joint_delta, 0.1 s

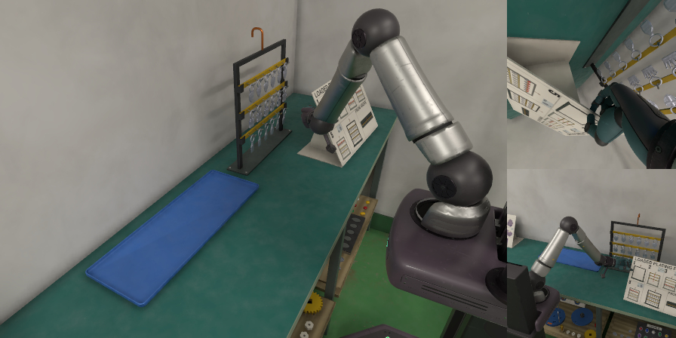R joints 27 47 -9 101 43 -42 -131, 489 -466 965, -14 -99 0, 86 -12 -50, 0, tips 17 37 107, 20 51 105, 6 45 63, -10 43 56, -22 42 51. Torso joints 675. Base. Camera 148 719 1496, 40 -74 -54, -89 -46 -1

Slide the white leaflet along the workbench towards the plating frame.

R444475517556557452482500t503516489i503487491m500500500r500499500l501500500 B500500500
